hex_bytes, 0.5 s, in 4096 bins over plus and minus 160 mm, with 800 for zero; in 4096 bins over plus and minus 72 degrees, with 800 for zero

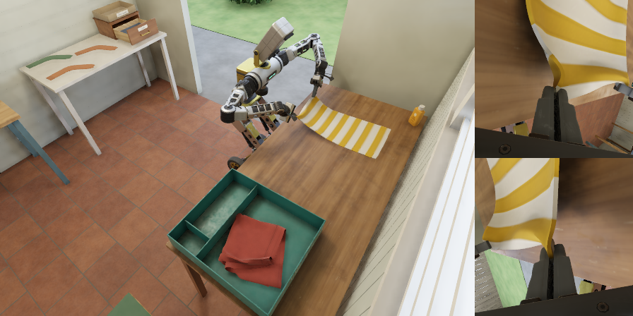R 301 1105 1335, 58 68 45, -42 72 -56, 3. L 458 1106 1540, -28 68 -68, -42 -72 -55, 3. Base. Camera 1180, -4 74 67, 100 5 0

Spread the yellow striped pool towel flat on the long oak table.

6A29038CE7997C97FBFED6A16FB8CE8677CC805FFF800800800
